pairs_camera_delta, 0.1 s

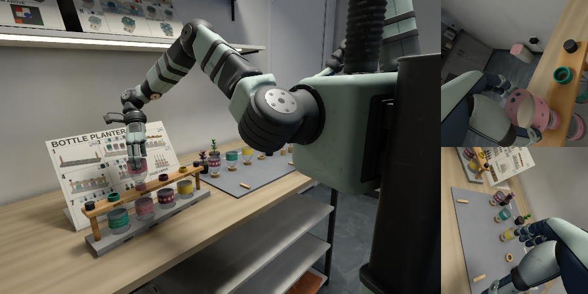R 375 -188 885, 5 96 28, -96 -3 28, 81, tips 13 -10 103, 18 89 104, 3 90 105, -11 90 102. L -247 46 669, 6 96 28, -30 -25 92, 52, tips 13 -6 104, 20 -71 105, 5 -71 105, -8 -34 55. Base. Camera 1218, -5 -96 -28

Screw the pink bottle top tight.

R: position x=+0 y=+0 z=+0 rotation rx=+0.0 ry=+0.0 rz=-0.1 | L: position x=+0 y=+0 z=+0 rotation rx=+0.0 ry=+1.5 rz=+0.4 grip=-15 thumb thumb_x=+0 thumb_y=-4 thumb_z=+0 index index_x=+0 index_y=+1 index_z=+0 middle middle_x=+0 middle_y=+2 middle_z=+0 ring ring_x=-1 ring_y=+0 ring_z=+0 | base forward=+0 left=+0 turn_left=+0.0
